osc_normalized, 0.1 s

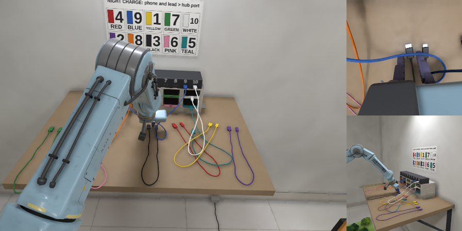R 718 114 25, 40 23 -89, 49 -87 0, 23. Camera 15 -242 609, 78 27 -56, 36 -93 5

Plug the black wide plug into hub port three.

[-0.001, 0.004, -0.021, 0.000, 0.000, 0.000, 0.35]
